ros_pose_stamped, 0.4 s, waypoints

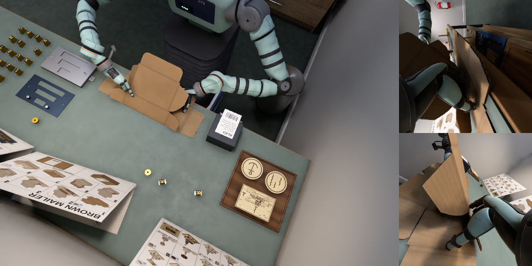R 500 -124 32, -2 20 -98, 33 93 18, 63, tips 13 -10 103, 10 94 102, 5 36 63. L 453 111 8, 74 -5 -67, -2 100 -10, 57, tips 3 -6 104, 12 -76 104, 3 -76 105. Base. Camera 888 358 1022, -34 -10 -93, -47 88 8
right_pose: {position: {x: 0.5003, y: -0.1244, z: 0.0315}, orientation: {x: -0.165, y: -0.981, z: -0.098, w: 0.024}}
right_gripper: {position: 0.0626}
right_thumb: {thumb_x: 0.0132, thumb_y: -0.0102, thumb_z: 0.1033}
right_index: {index_x: 0.0104, index_y: 0.0936, index_z: 0.1016}
right_middle: {middle_x: 0.0054, middle_y: 0.0363, middle_z: 0.0626}
left_pose: {position: {x: 0.4533, y: 0.1109, z: 0.0077}, orientation: {x: -0.028, y: 0.914, z: -0.041, w: 0.403}}
left_gripper: {position: 0.0571}
left_thumb: {thumb_x: 0.0025, thumb_y: -0.0064, thumb_z: 0.1036}
left_index: {index_x: 0.0123, index_y: -0.0760, index_z: 0.1043}
left_middle: {middle_x: 0.0027, middle_y: -0.0761, middle_z: 0.1050}
base: {forward: 0.0000, left: 0.0000, turn_left: 0.000}

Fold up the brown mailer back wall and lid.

right_pose: {position: {x: 0.4969, y: -0.1241, z: 0.0155}, orientation: {x: -0.164, y: -0.982, z: -0.084, w: 0.031}}
right_gripper: {position: 0.0483}
right_thumb: {thumb_x: 0.0138, thumb_y: -0.0100, thumb_z: 0.1040}
right_index: {index_x: 0.0164, index_y: 0.0789, index_z: 0.1075}
right_middle: {middle_x: 0.0054, middle_y: 0.0363, middle_z: 0.0617}
left_pose: {position: {x: 0.4574, y: 0.1121, z: -0.0043}, orientation: {x: -0.028, y: 0.918, z: -0.032, w: 0.393}}
left_gripper: {position: 0.0599}
left_thumb: {thumb_x: 0.0127, thumb_y: -0.0033, thumb_z: 0.1048}
left_index: {index_x: 0.0177, index_y: -0.0757, index_z: 0.1051}
left_middle: {middle_x: 0.0035, middle_y: -0.0754, middle_z: 0.1050}
base: {forward: -0.0001, left: 0.0001, turn_left: 0.000}
